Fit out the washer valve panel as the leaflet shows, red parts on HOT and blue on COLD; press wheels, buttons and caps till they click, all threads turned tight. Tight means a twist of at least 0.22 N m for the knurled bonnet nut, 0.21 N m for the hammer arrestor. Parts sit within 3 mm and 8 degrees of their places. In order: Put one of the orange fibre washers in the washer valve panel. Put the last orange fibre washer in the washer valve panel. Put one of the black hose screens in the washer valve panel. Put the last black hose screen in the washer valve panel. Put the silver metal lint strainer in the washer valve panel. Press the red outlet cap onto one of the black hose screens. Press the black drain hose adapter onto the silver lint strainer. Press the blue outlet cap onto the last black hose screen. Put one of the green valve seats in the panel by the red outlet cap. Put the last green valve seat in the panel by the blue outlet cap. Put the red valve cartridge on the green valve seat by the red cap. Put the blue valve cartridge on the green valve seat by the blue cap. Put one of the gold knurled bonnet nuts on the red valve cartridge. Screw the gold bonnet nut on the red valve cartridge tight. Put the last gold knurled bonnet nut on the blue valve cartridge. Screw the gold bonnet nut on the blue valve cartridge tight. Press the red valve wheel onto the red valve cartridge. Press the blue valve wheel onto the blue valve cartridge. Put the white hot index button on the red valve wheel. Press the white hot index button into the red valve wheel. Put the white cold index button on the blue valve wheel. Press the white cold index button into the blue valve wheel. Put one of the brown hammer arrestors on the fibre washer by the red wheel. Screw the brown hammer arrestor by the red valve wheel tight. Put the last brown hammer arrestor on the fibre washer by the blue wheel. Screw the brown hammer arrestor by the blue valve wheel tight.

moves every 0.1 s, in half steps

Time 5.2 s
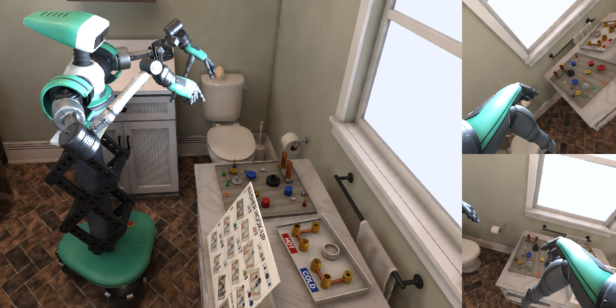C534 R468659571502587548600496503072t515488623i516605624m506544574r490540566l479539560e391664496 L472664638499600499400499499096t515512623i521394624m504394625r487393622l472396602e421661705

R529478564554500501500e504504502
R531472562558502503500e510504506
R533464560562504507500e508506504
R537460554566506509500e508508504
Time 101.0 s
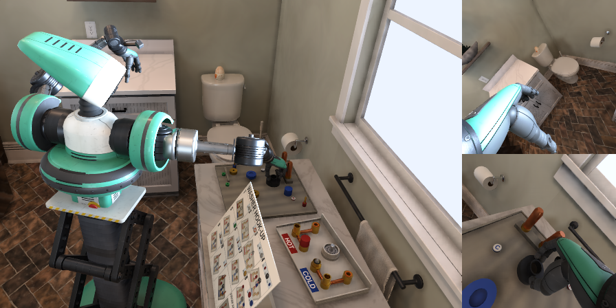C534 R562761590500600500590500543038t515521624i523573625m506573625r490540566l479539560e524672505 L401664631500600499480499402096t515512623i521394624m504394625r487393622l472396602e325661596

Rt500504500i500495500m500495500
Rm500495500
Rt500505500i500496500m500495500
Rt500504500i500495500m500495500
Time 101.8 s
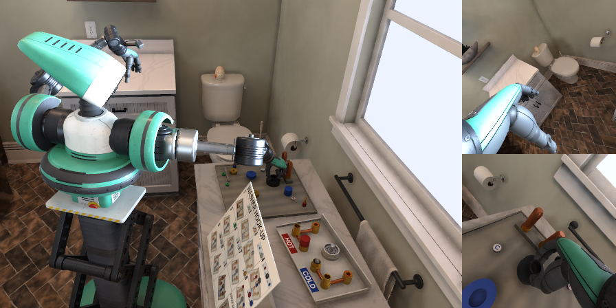C534 R562760590500600500590500543027t515525624i524568625m506567625r490540565l479539559e524672505 L401664631500600499480499402096t515512623i521394624m504394625r487393622l472396602e325661596

Rl501500497
Ri499490497m500492497r500500497l501500497
Rm499491497r500500497
Rt501517495l500500498
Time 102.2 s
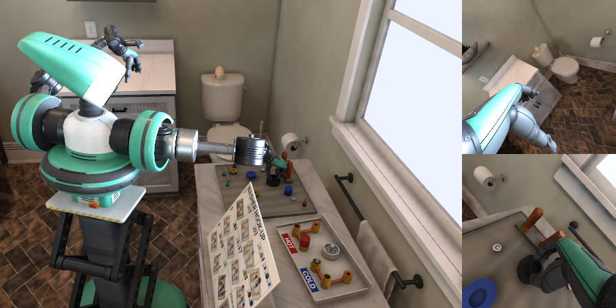C534 R562760590500600500590500543026t515526624i524568625m506566625r490540561l479539556e524672505 L401664631500600499480499402096t515512623i521394624m504394625r487393622l472396602e325661596

Rt501518495i498490498r500500497l500500498
Rt501519495l500500498
R500496498r500501497l500501498
R503480486l500501498
R507460470
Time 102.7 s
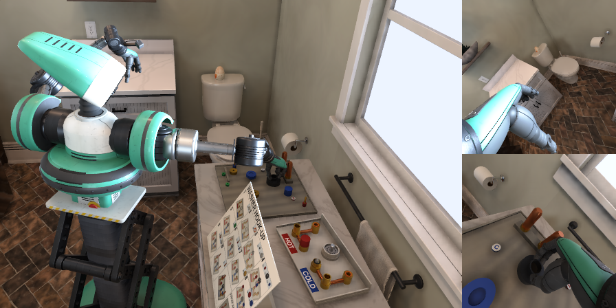C534 R562759589500600500590500543026t515526624i524568625m506566625r490541558l479540553e524671503 L401664631500600499480499402096t515512623i521394624m504394625r487393622l472396602e325661596

R517444445i499489497r499501498l500501498
R526438421
R533444405500506500500
R537454400500512500500r500502499l500501500e482486413
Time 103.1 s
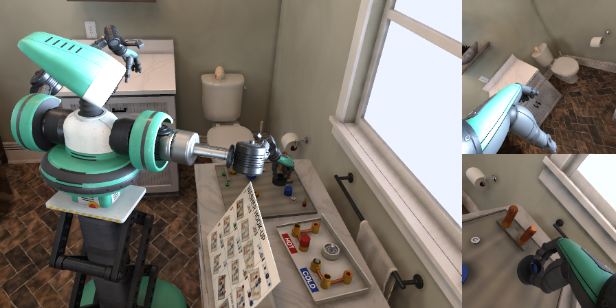C534 R568747573500600500591499541026t514526624i524568625m506566625r490541556l478541551e523666486 L401664631500600499480499402096t515512623i521394624m504394625r487393622l472396602e325661596

R541464398500518500500e476490419
R543474394498520500500e474496427
R545480394498522502500e471492435
R545484392500524502500
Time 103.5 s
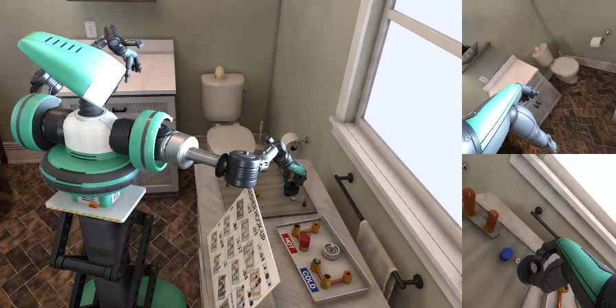C534 R577740550500600500596500528025t514526624i524568625m506566625r490543556l478542551e517665470 L401664631500600499480499402096t515512623i521394624m504394625r487393622l472396602e325661596

R547486392500526500500
R547486394498526500500
R547490392498526500500
R547494392500526500500e478500467
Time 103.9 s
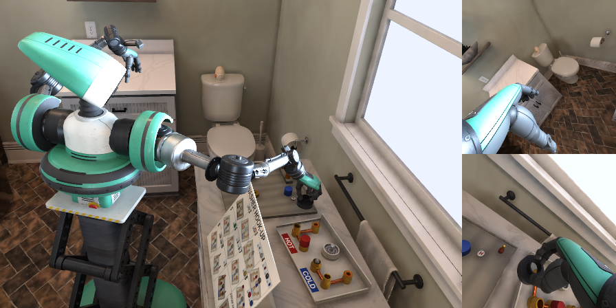C534 R587738526500600500600500508025t514526624i524568625m506566625r490543556l478542551e512662460 L401664631500600499480499402096t515512623i521394624m504394625r487393622l472396602e325661596

R547498392500524500500e479506471
R547500392498524500500
R547506392498522498500
R547510398500518498500
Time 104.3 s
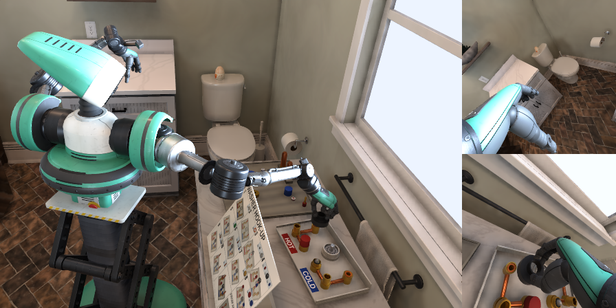C534 R598738502500600500600500490025t514527624i524568625m506566625r490543556l478542551e508663456 L401664631500600499480499402096t515512623i521394624m504394625r487393622l472396602e325661596

R540516412500512500500
R531522429498506500500
R522524453
R511524475
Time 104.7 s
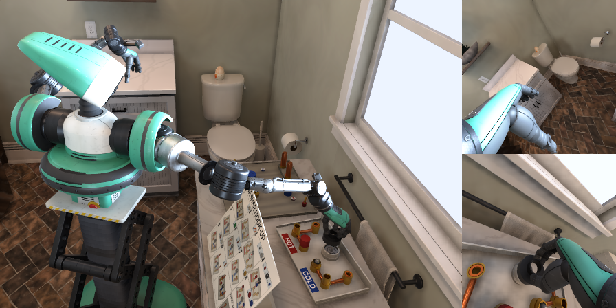C534 R605742486500600499599500485025t514527624i524568625m506566625r490543556l478542551e508664456 L401664631500600499480499402096t515512623i521394624m504394625r487393622l472396602e325661596

R504516490t503519495i498489497
hold
hold
hold
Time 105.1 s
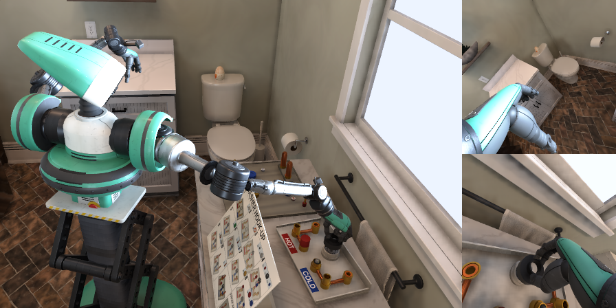C534 R605745485500600499599500485025t515526624i524568625m505566625r490543556l478542551e509664456 L401664631500600499480499402096t515512623i521394624m504394625r487393622l472396602e325661596

R500498500500502500500
R500500500
R500502498504500498500
R500506496508500496500
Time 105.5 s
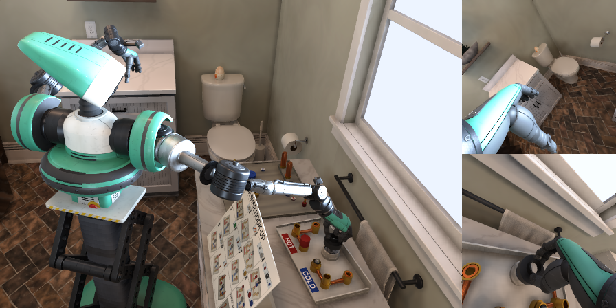C534 R606745485501600500599499484025t515526624i524568625m505566625r490543556l478542551e509665456 L401664631500600499480499402096t515512623i521394624m504394625r487393622l472396602e325661596

R500508496506500498500
R500510498
R500510502
R500510502
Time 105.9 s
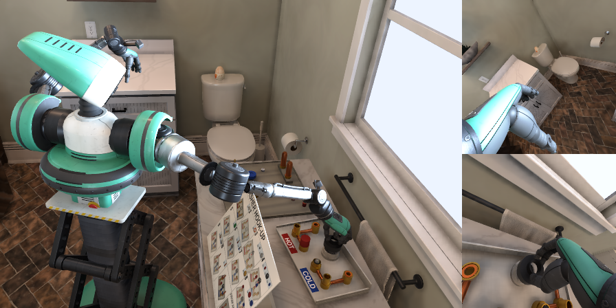C534 R606747485501600503599499484025t515526624i524568625m505566625r490543556l478542551e509665456 L401664631500600499480499402096t515512623i521394624m504394625r487393622l472396602e325661596

R500510500
R500510500
R500510500e498508500
R500510500
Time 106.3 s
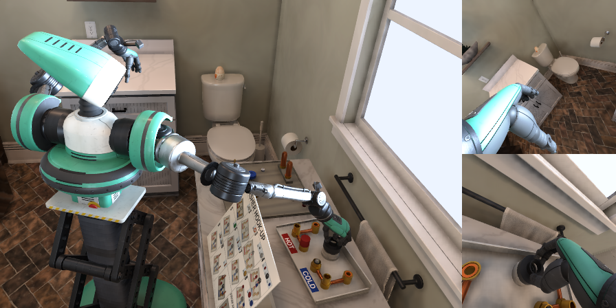C534 R606749485501600503599499484025t515526624i524568625m505566625r490543556l478542551e509667457 L401664631500600499480499402096t515512623i521394624m504394625r487393622l472396602e325661596

R498510498
R500510500
R500510502
R500510500
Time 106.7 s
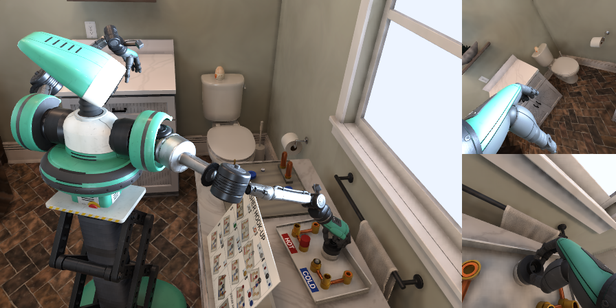C534 R606752485501600503599499484025t515526624i524568625m505566625r490543556l478542551e510668457 L401664631500600499480499402096t515512623i521394624m504394625r487393622l472396602e325661596

R500512500
R500510500
R498508500
R498506498
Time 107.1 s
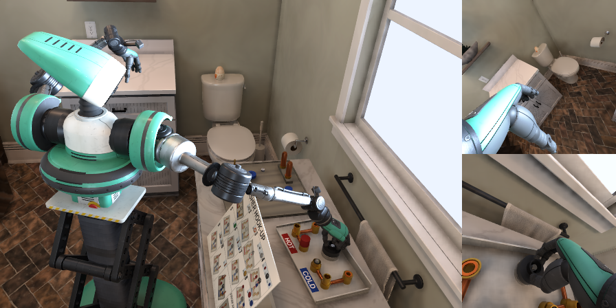C534 R606754485501600503599499484025t515526624i524568625m505566625r490543556l478542551e510668458 L401664631500600499480499402096t515512623i521394624m504394625r487393622l472396602e325661596

R500502500
hold
hold
Rt502523492i497486496m501491497
R500504500t504536485i497480493m500485494r500500501
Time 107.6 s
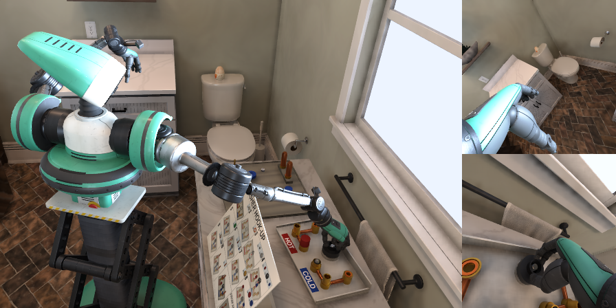C534 R606755485501600503599499484025t515527624i524568625m506566625r490543556l478542551e510668458 L401664631500600499480499402096t515512623i521394624m504394625r487393622l472396602e325661596

R500508500t504539482i497478492m500483493
R500510500t504540482i497476491m499482492
R498514500t505539482r500500499
R500518500
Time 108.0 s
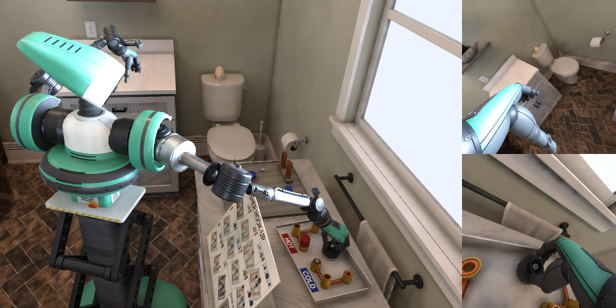C534 R606756485502600503599498484024t514528624i524568625m505566625r490543556l478542551e511669459 L400664631501600499480499402096t515512623i521394624m504394625r487393622l472396602e325661596

R500522500m500481492
R500524500
R500528498t506540482i497479493m500481492
R500532500
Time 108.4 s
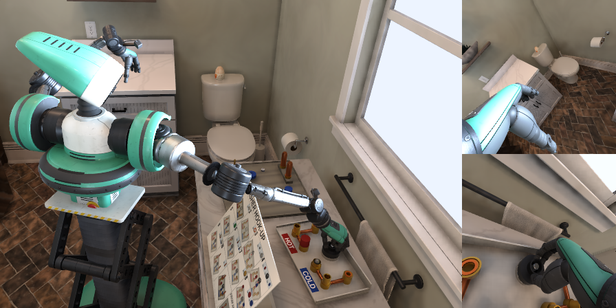C534 R606756485503600503599498484024t513528624i524567625m506565624r490543556l478542551e511669460 L400664631501600499480499402096t515512623i521394624m504394625r487393622l472396602e325661596

R506504500500500500500
R506504500
hold
hold
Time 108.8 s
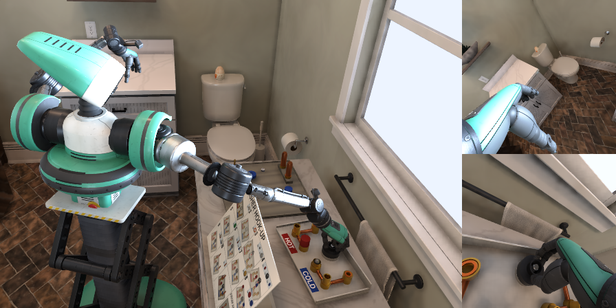C534 R606756485503600503599497484023t513526624i524566625m505564625r490543556l478542551e511669459 L400664631500600499480499402096t515512623i521394624m504394625r487393622l472396602e325661596

hold
hold
R502502500
hold
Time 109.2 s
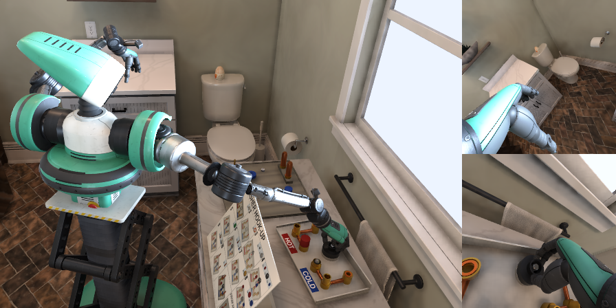C534 R606756485503600503599498484024t513527624i524566625m505564625r490543556l478542551e511669459 L400664631500600499480499402096t515512623i521394624m504394625r487393622l472396602e325661596

hold
hold
R502500500
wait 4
Rt504525492i498489497m500490496
Rt500502500i500499500m500499500
Rt500499500i500501500m500501500
Rt500499500i500502500m500502500
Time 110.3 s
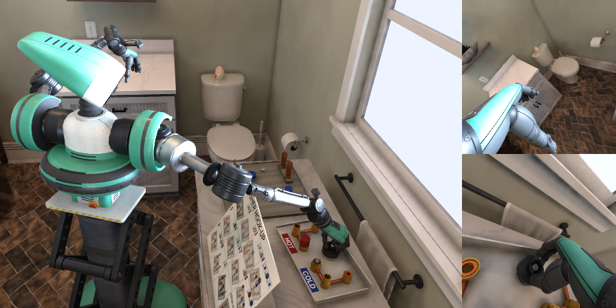C534 R606756485503600503599498484027t513524625i525568625m505565625r490543556l478542551e511669459 L401664631500600499480499402096t515512623i521394624m504394625r487393622l472396602e325661596

R500502500t500499500i500502500m500503500
Rt500499499i500503500m500503500
Rt501493499i500507500m500508500r500499502l500499501
Rt502493499r500498506l501498505
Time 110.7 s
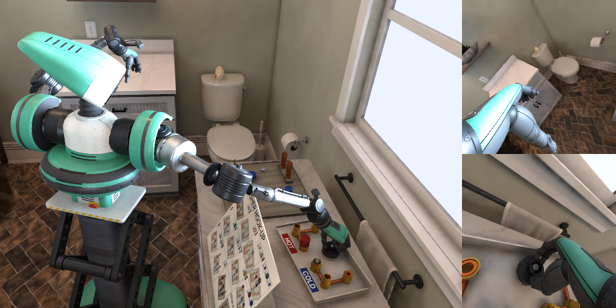C534 R606756485503600503599498484037t513520624i525573625m505570625r490542557l478541552e511669459 L401664631500600499480499402096t515512623i521394624m504394625r487393622l472396602e325661596

Rt502496500i499503500m501506500r500499505l500499503
Rt501500500r500499503l501498505
Rr500500502l501499504
Rt500502500r500500502l501499504
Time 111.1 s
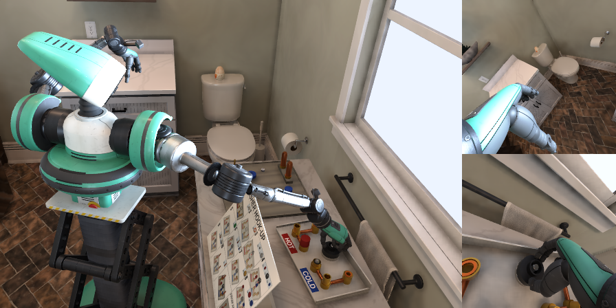C534 R606756485503600503599498484041t515518624i524574625m506574625r490541562l479539558e511669459 L401664631500600499480499402096t515512623i521394624m504394625r487393622l472396602e325661596

Rr500500502l500500502
Rr500500502l500500502
Rr500500502l500500501
R500492506t500498500i500503500m500502500r500500502
R497476520
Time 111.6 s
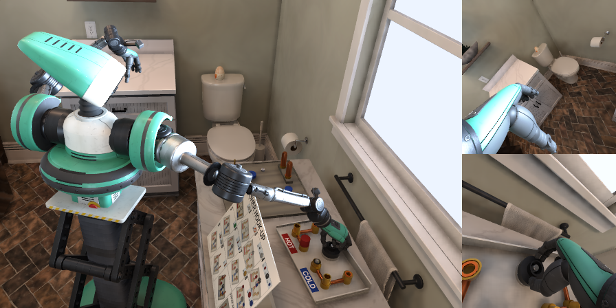C534 R606755486503600503599498484042t515519624i524576625m506575625r490541565l478539560e511668459 L401664631500600499480499402096t515512623i521394624m504394625r487393622l472396602e325661596

R490462544500498500500i500502500m500502500r500499501
R480458575500494502500
R471462599498490502500
R467474611498486500500
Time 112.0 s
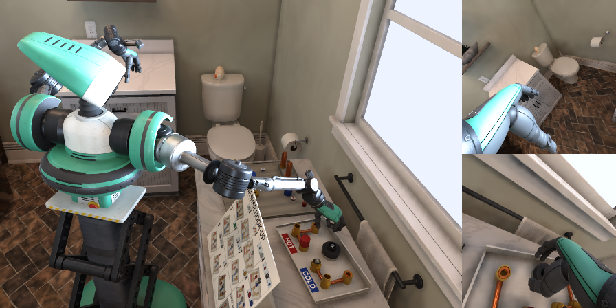C534 R601747503502600503599498490044t515517624i524577625m506577625r490540566l479539560e511665459 L401664631500600499480499402096t515512623i521394624m504394625r487393622l472396602e325661596

R462484614498482500500e513504519
R460492614498480502500
R460496614500480502500
R461500612500480502500
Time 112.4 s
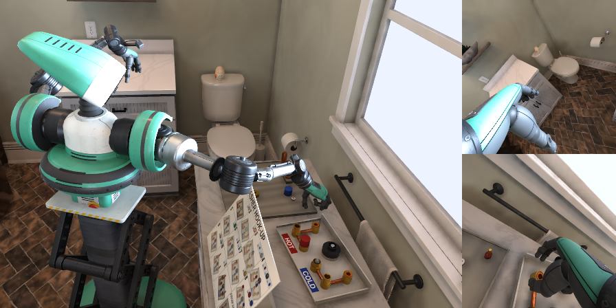C534 R593745528501600502600499504044t515517624i524577625m506577625r490540566l479539560e515666465 L401664631500600499480499402096t515512623i521394624m504394625r487393622l472396602e325661596

R460502614498480502500
R460504614498480502500
R459508612498480500500
R459514610498482500500
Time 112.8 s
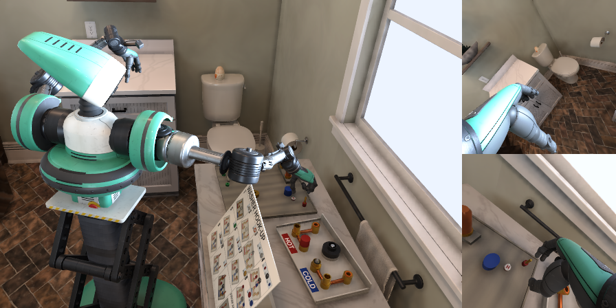C534 R584747553501600500598499519044t515517624i524577625m506577625r490540566l479539560e520666477 L401664631500600499480499402096t515512623i521394624m504394625r487393622l472396602e325661596

R461520602500484500500
R468526585500486500500
R477530561500490500500
R486532537
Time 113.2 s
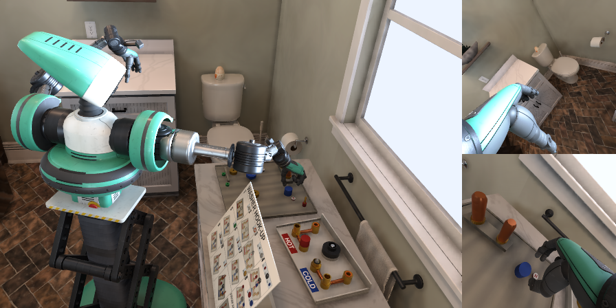C534 R578753570500600499596500528044t515517624i524577625m506577625r490540566l479539560e524668491 L401664631500600499480499402096t515512623i521394624m504394625r487393622l472396602e325661596

R493524518
R496512506
R498502500
hold
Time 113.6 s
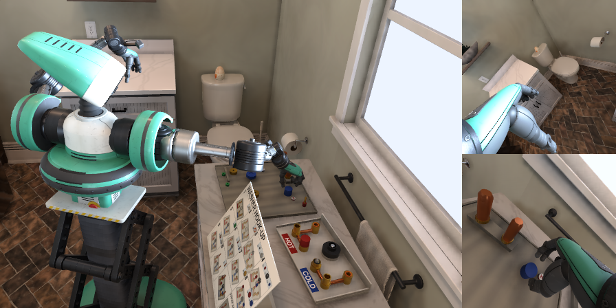C534 R577756572500600500596500528044t515517624i524577625m506577625r490540566l479539560e524669494 L401664631500600499480499402096t515512623i521394624m504394625r487393622l472396602e325661596

hold
hold
R500514500
R500530498t500502500i500497500m500498500
R500534498t501504500i500498500
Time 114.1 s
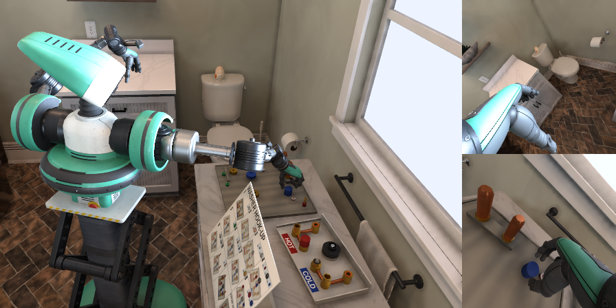C534 R577759572500600500596500528044t515518624i524576625m506576625r490540566l479539560e524669495 L401664631500600499480499402096t515512623i521394624m504394625r487393622l472396602e325661596

R500526500t500502500
R500514500t500505500i500498500m500498500
Rt500499500i500499500m500499500
hold
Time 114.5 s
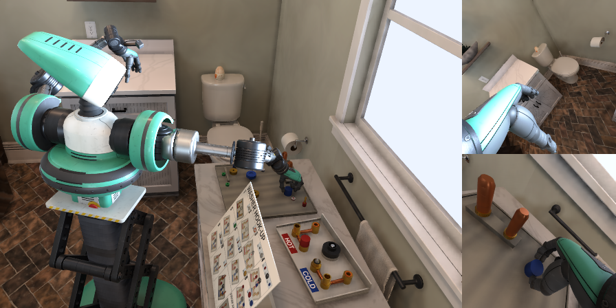C534 R577762571500600500596500528037t515522624i524574625m506574625r490540566l479539560e524670497 L401664631500600499480499402096t515512623i521394624m504394625r487393622l472396602e325661596

Rt500501500i500498500m500498500
Rt500504500i500495500m500495500
L500500500
Rt500503500i500495500m500495500
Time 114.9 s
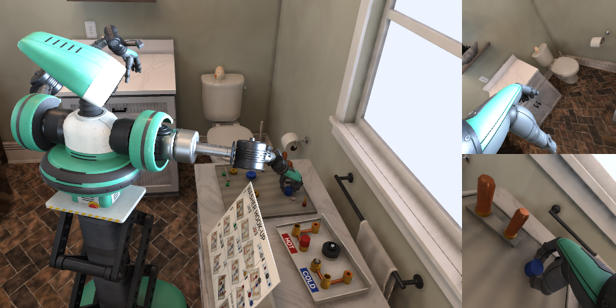C534 R577762571500600500596500528032t515523624i524570625m506570625r490540566l479539560e524670497 L401664631500600499480499402096t515512623i521394624m504394625r487393622l472396602e325661596

Rt500498500i500499500m500495500
Rm500495500
Rt500503500i500498500m500499500
Rt501512498i499495499m500498499r500501498l500500498
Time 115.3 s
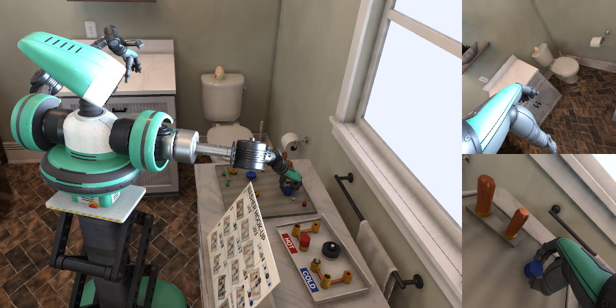C534 R577762571500600500596500528032t515521624i524569625m506566626r490540566l479539560e524670497 L401664631500600499480499402096t515512623i521394624m504394625r487393622l472396602e325661596

Rt501513498r500500497l501500497
Rt500509499
Rt500510498i500494498m500496498r500500497l501501497
Rt500511498m500495498r500500497
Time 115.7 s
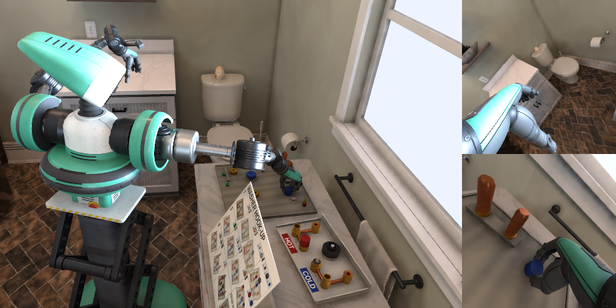C534 R577762571500600500596500528029t515524624i523568625m506567625r490540562l479539556e524670497 L401664631500600499480499402096t515512623i521394624m504394625r487393622l472396602e325661596

Rt501512497i500493498l500500498
R500496498t501514497i499492499m500494498r500500497l500500498
R501480482500504500500l500500498
R504462462500512500500m499493498r500501497l500501498
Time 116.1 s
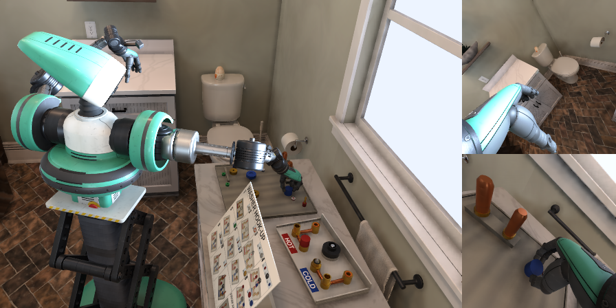C534 R577761570501600500596500527028t515524624i524568626m507567625r490540559l479540554e524669495 L401664631500600499480499402096t515512623i521394624m504394625r487393622l472396602e325661596

R507448434500526500500i499492498l500501498
R510442412500540502500t502515496i499491497e485488431
R513446397500550502500t502517495i499490497r499501499e484494427
R511454390500556500500t502519495i498490497m500492497l500501499e481498431
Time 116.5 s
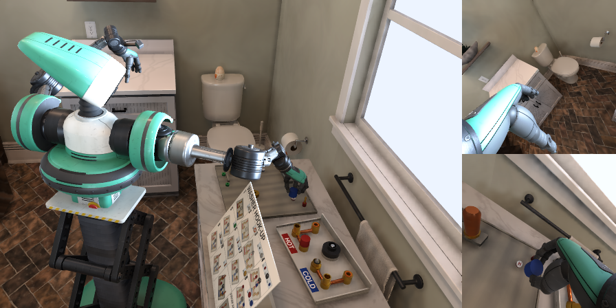C534 R579749552500600500600500500027t515525624i524567625m506566625r490541557l478541552e521667480 L401664631500600499480499402096t515512623i521394624m504394625r487393622l472396602e325661596

R512462386500558500500r499501499e479496443
R514470383500560502500r500501499e478496449
R512478378498564502500r500502499e480500457
R512480380498564500500e480502461
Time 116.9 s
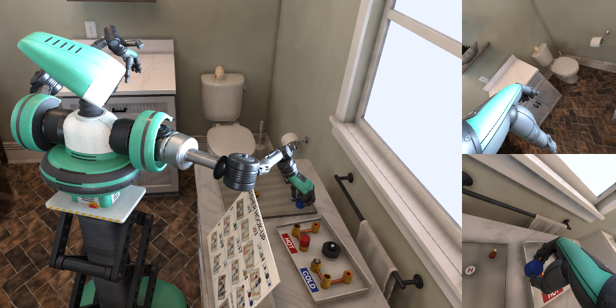C534 R582742527500600500590500456027t515525624i524567625m506566625r490542556l478542551e516666468 L401664631500600499480499402096t515512623i521394624m504394625r487393622l472396602e325661596

R514484381498564500500
R514490379498564502500
R512492378500562502500
R512496378500560500500
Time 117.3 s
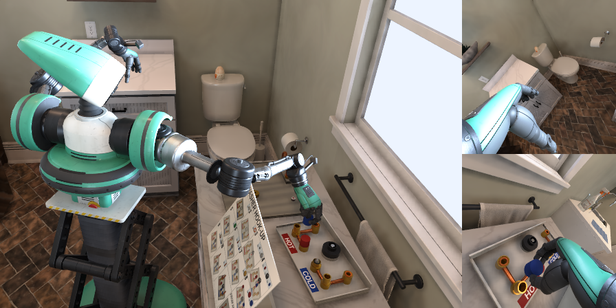C534 R584740504499600500564501423027t515525624i524567625m506566625r490543556l478542551e513666461 L401664631500600499480499402096t515512623i521394624m504394625r487393622l472396602e325661596

R514500379498558500500e491506486
R514506383498552500500e491510488
R513514401498544500500e498510498
R512522420498534500500
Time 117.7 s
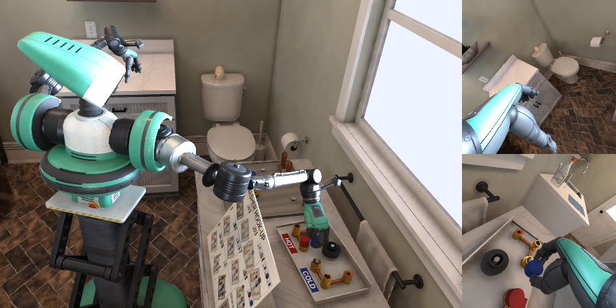C534 R587741475500600501523501403027t515525624i524567625m506566625r490543556l478542551e511668459 L401664631500600499480499402096t515512623i521394624m504394625r487393622l472396602e325661596

R511526448500520500500
R505528474
R502518492
R500504498498500500500
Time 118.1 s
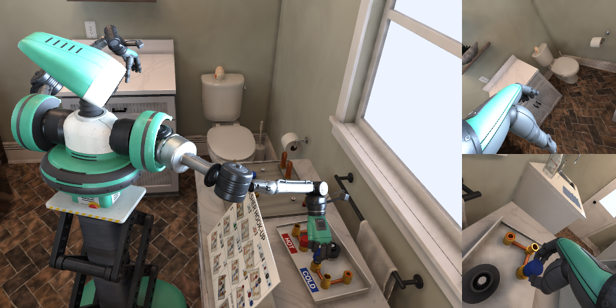C534 R589747468499600501514501401027t515525624i524567625m506566625r490543556l478542551e512669460 L401664631500600499480499402096t515512623i521394624m504394625r487393622l472396602e325661596

hold
hold
R500500500
R498502500
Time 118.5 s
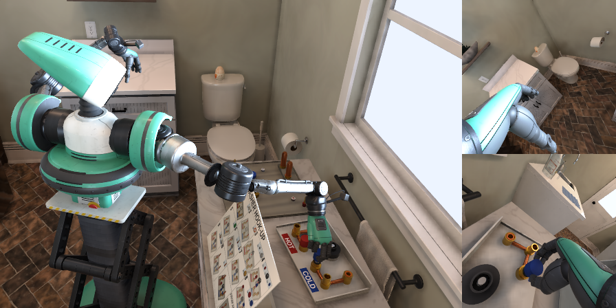C534 R589747468499600500514500401027t515525624i524567625m506566625r490543556l478542551e512669460 L401664631500600499480499402096t515512623i521394624m504394625r487393622l472396602e325661596

R498506500
R498508498
R500510500
R500510500
